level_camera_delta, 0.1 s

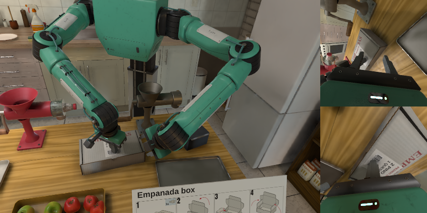R -145 641 591, 7 98 16, -90 -1 43, 0. L -16 585 569, -40 76 52, 48 66 -59, 60. Base. Camera 717, 4 57 82, 100 -7 0

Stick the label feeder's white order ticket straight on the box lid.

R499486498500500500520 L511486502500500500531 B500500500
